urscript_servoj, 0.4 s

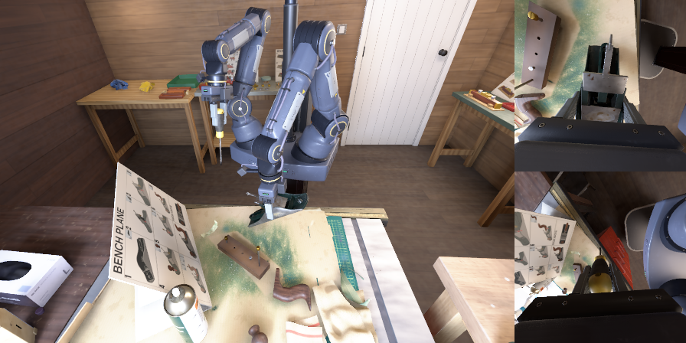R joints -129 36 -122 122 14 66 96, 299 -140 317, 24 6 -97, -96 14 -23, 32. L joints -39 40 -30 107 -5 44 115, 424 123 109, -3 7 -100, -99 -12 2, 70. Torso joints 585. Base. Camera 939 345 670, -71 -38 -59, -44 90 -5
servoj([-2.2571, 0.6252, -2.1356, 2.1214, 0.2405, 1.1525, 1.6790]) # right
rq_move(180) # right
servoj([-0.6833, 0.7005, -0.5295, 1.8759, -0.0921, 0.7732, 2.0062]) # left
rq_move(92) # left
set_torso([0.585])
set_base([0.000, 0.000, 0.0000])

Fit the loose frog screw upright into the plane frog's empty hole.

servoj([-2.2587, 0.6265, -2.1368, 2.1231, 0.2407, 1.1518, 1.6786]) # right
rq_move(254) # right
servoj([-0.7022, 0.7489, -0.5429, 1.7729, -0.0665, 0.9330, 2.0724]) # left
rq_move(115) # left
